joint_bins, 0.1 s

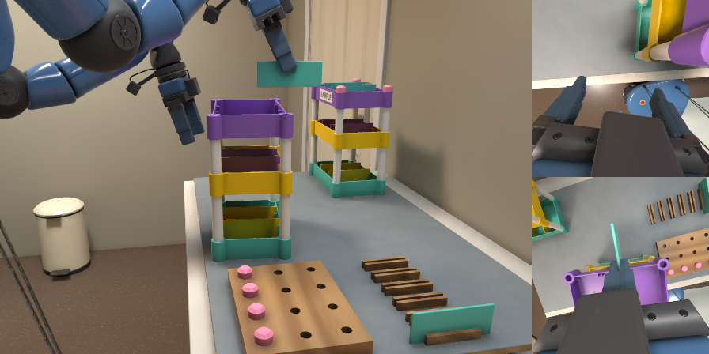R joints -38 36 89 -21 -109 43, 584 84 354, 41 -11 -91, -24 -97 1, 3. L joints 19 -3 118 12 -102 -38, 447 297 197, 27 -11 -96, -39 -92 0, 94. Torso joints 831. Base. Camera 272 -682 394, 32 90 -29, 94 -33 0

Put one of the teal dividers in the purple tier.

119 128 126 126 127 138 0 128 128 128 128 128 128 255 128 128 128 128
